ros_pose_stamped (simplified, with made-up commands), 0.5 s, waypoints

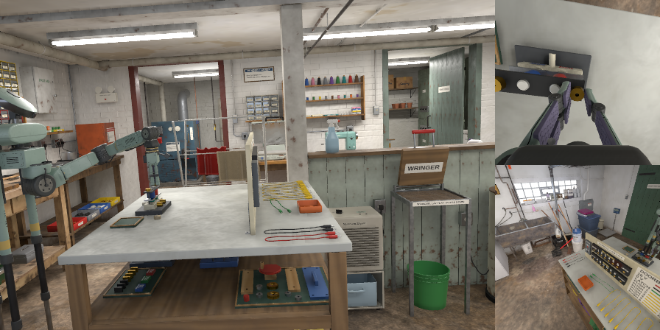R 761 89 998, 1 0 -100, -4 100 0, 23. Base. Camera 1144 -1888 1316, 5 99 -13, 100 -6 -6
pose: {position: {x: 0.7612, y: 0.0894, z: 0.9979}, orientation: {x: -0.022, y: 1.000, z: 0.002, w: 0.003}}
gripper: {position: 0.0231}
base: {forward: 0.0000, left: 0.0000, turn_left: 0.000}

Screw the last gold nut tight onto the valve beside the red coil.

pose: {position: {x: 0.7609, y: 0.0886, z: 0.9980}, orientation: {x: 0.496, y: 0.868, z: -0.003, w: -0.001}}
gripper: {position: 0.0192}
